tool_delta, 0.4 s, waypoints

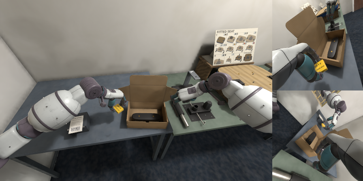R 278 567 487, -1 93 37, -100 1 -5, 35, tips 21 30 153, 30 85 154, 6 85 154. L -116 601 471, 0 100 -1, -74 0 -68, 40, tips 21 -25 153, 34 -85 155, 9 -85 155. Base. Head 5 44. Camera 741, 0 69 72, 100 0 0

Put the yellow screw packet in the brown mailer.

R500500500500500500501t500500500i500500500m500500500 L615377505500500500485t501490498i499505499m500505498 B500500500
